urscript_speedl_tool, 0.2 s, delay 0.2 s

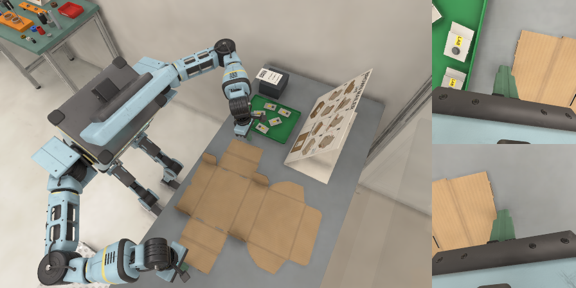R -184 1014 100, 25 96 -9, -43 2 -90, 0. L 79 1014 635, 22 97 -11, -44 0 -90, 0. Base. Camera 1864, -6 86 51, 100 7 0

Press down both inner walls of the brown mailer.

speedl(in_tool([-0.004, -0.002, 0.020, 0.00, 0.00, 0.00]), a=5) # right
rq_move(255) # right
speedl(in_tool([-0.004, 0.000, 0.019, 0.00, 0.00, 0.00]), a=5) # left
rq_move(254) # left
set_base([0.000, 0.000, 0.00])
